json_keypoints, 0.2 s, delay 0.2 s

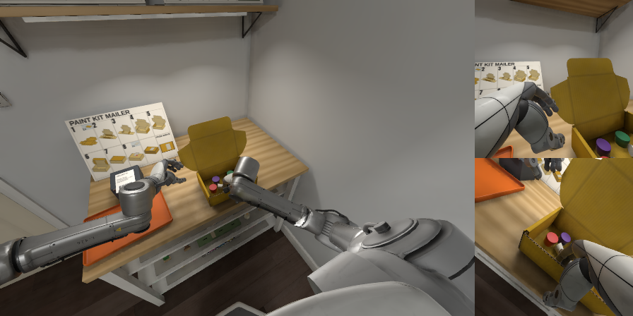R 533 -207 823, -19 -3 -98, 97 15 -19, 43, tips 14 21 134, 24 80 135, 6 81 135, -11 81 131. L 655 -32 941, 26 -61 -75, -95 -3 -30, 44, tips 14 -21 134, 25 -80 136, 7 -81 136, -12 -81 131. Base. Camera 129 -35 1458, 66 -32 -68, -43 -90 0
{"right": {"points": [555.2, -203.3, 941.3, 501.9, -211.3, 829.5, 563.3, -202.0, 817.5], "thumb": [13.7, 20.9, 134.1], "index": [24.4, 79.9, 134.8], "middle": [6.5, 80.7, 134.8], "ring": [-11.0, 81.3, 131.0]}, "left": {"points": [623.8, 40.6, 1031.5, 624.2, -33.1, 931.6, 684.9, -31.0, 950.6], "thumb": [13.7, -20.9, 134.0], "index": [25.1, -80.5, 135.6], "middle": [6.8, -81.0, 135.6], "ring": [-11.9, -80.9, 131.3]}, "base": [0.0, 0.0, 0.000]}

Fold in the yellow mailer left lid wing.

{"right": {"points": [554.5, -203.5, 933.3, 499.1, -212.1, 822.6, 560.7, -202.8, 809.3], "thumb": [14.3, 20.9, 134.2], "index": [24.7, 80.9, 135.5]}, "left": {"points": [631.8, 55.5, 1014.4, 654.4, -43.4, 942.8, 709.4, -10.7, 943.6], "thumb": [13.5, -21.0, 134.0], "index": [25.1, -80.6, 135.7]}, "base": [-0.1, -0.1, 0.000]}
